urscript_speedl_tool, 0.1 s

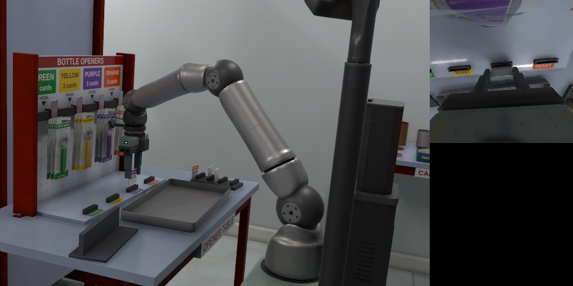R -227 429 1596, 0 100 0, 33 -1 94, 49. Base. Camera 1279, 1 19 98, 100 -7 0

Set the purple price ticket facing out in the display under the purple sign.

speedl(in_tool([-0.001, -0.003, 0.016, -0.02, 0.04, -0.05]), a=5)
rq_move(165)
set_base([0.000, 0.000, 0.00])
